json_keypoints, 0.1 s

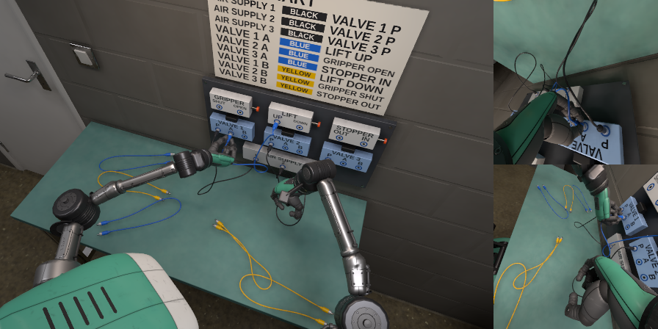R 528 -205 222, -24 -22 -95, 45 84 -31, 13, tips 18 27 106, 17 66 108, 7 44 74, -10 40 66, -21 39 60. L 722 57 227, 100 1 0, -1 58 81, 2, tips 16 -39 124, 24 -55 125, 6 -58 126, -10 -43 56, -22 -42 51. Base. Camera 39 -258 1104, 56 20 -80, 33 -94 -1
{"right": {"points": [556.4, -178.8, 335.5, 520.5, -218.7, 226.9, 535.2, -191.0, 216.9], "thumb": [17.9, 27.1, 106.4], "index": [17.4, 66.4, 107.9], "middle": [6.6, 43.7, 73.8], "ring": [-10.2, 40.1, 66.1], "little": [-21.1, 39.0, 59.5]}, "left": {"points": [601.6, 55.8, 227.3, 721.5, 63.6, 236.2, 721.6, 50.5, 218.0], "thumb": [15.7, -38.8, 124.0], "index": [24.0, -54.9, 125.3], "middle": [5.7, -57.6, 125.5], "ring": [-10.1, -43.3, 55.8], "little": [-21.8, -41.7, 50.9]}, "base": [0.0, 0.0, 0.000]}

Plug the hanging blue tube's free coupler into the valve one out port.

{"right": {"points": [557.5, -179.0, 335.0, 521.4, -219.0, 226.5, 536.3, -191.0, 216.3], "index": [17.4, 65.5, 107.7], "middle": [6.6, 43.7, 73.9], "ring": [-10.2, 40.1, 66.0], "little": [-20.7, 39.1, 59.7]}, "left": {"points": [604.5, 56.3, 226.9, 724.5, 63.6, 234.7, 724.6, 51.9, 218.5], "thumb": [16.7, -55.1, 118.1], "index": [22.1, -47.4, 122.5], "middle": [5.4, -48.7, 121.6], "ring": [-10.2, -43.6, 55.6], "little": [-21.3, -41.5, 51.3]}}
